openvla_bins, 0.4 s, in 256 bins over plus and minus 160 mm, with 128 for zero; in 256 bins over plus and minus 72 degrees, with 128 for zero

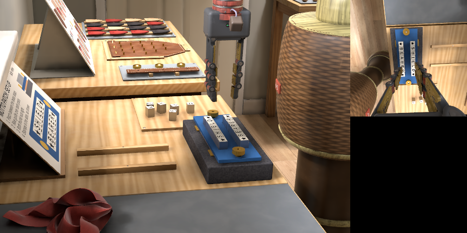R 107 -60 1292, -2 93 37, -98 5 -18, 38. Camera 555, 1 -93 -36

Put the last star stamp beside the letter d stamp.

131 126 122 128 128 128 183
